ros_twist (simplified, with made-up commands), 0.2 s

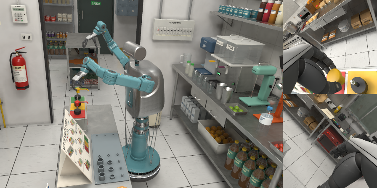R 402 -409 487, 0 0 -100, 100 0 0, 96, tips 15 -12 123, 21 106 124, 4 106 125. L 574 29 277, -1 0 -100, -85 -52 1, 29, tips 14 -22 125, 24 -66 126, 7 -66 125. Base. Camera 731 1739 1039, -34 -84 -42, -94 34 8

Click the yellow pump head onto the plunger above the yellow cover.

right_twist: {linear: {x: 0.000, y: 0.000, z: 0.000}, angular: {x: 0.00, y: 0.00, z: 0.00}}
right_gripper: {position: 0.096}
right_thumb: {thumb_x: 0.000, thumb_y: 0.000, thumb_z: 0.000}
right_index: {index_x: 0.000, index_y: 0.000, index_z: 0.000}
right_middle: {middle_x: 0.000, middle_y: 0.000, middle_z: 0.000}
left_twist: {linear: {x: 0.008, y: -0.032, z: -0.079}, angular: {x: 0.03, y: 0.02, z: 0.28}}
left_gripper: {position: 0.014}
left_thumb: {thumb_x: 0.000, thumb_y: 0.000, thumb_z: 0.000}
left_index: {index_x: 0.000, index_y: 0.000, index_z: 0.000}
left_middle: {middle_x: 0.000, middle_y: 0.000, middle_z: 0.000}
cmd_vel: {linear: {x: 0.000, y: 0.000}, angular: {z: 0.00}}
